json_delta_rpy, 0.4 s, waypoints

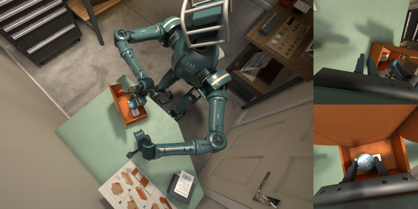R 469 21 110, 42 -6 -91, -16 -99 -1, 49. L 544 199 107, 1 -54 -84, -14 -84 53, 11. Base. Camera 579 326 981, -25 -24 -94, -83 55 8

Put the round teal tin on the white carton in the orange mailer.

{"right": {"position": {"x": 0.0, "y": -0.1, "z": 0.1}, "grip": 0.43}, "left": {"position": {"x": -0.1, "y": 0.1, "z": 0.1}, "rotation": {"roll": -0.1, "pitch": 0.0, "yaw": 0.0}, "grip": 0.03}, "base": {"forward": 0.1, "left": 0.1, "turn_left": 0.0}}
